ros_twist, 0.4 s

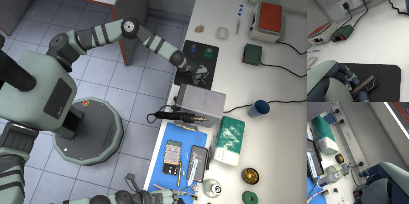R 659 -224 150, 45 -1 -89, 81 42 40, 60, tips 13 -10 103, 12 87 104, 5 37 62, -8 34 55. L 690 349 11, 23 -18 -96, -64 -77 -1, 8, tips 15 -23 91, 15 -52 92, 5 -37 55, -8 -34 50. Camera 572 -166 933, -9 33 -94, 96 27 0

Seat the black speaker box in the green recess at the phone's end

right_twist: {linear: {x: 0.000, y: 0.000, z: 0.000}, angular: {x: 0.00, y: 0.00, z: 0.00}}
right_gripper: {position: 0.059}
right_thumb: {thumb_x: 0.000, thumb_y: 0.000, thumb_z: 0.000}
right_index: {index_x: 0.000, index_y: 0.000, index_z: 0.000}
right_middle: {middle_x: 0.000, middle_y: 0.000, middle_z: 0.000}
right_ring: {ring_x: 0.000, ring_y: 0.000, ring_z: 0.000}
left_twist: {linear: {x: -0.049, y: 0.023, z: 0.000}, angular: {x: -0.02, y: 0.00, z: -0.87}}
left_gripper: {position: 0.000}
left_thumb: {thumb_x: 0.000, thumb_y: 0.000, thumb_z: 0.000}
left_index: {index_x: 0.000, index_y: 0.000, index_z: 0.000}
left_middle: {middle_x: 0.000, middle_y: -0.003, middle_z: -0.003}
left_ring: {ring_x: 0.000, ring_y: -0.003, ring_z: -0.004}
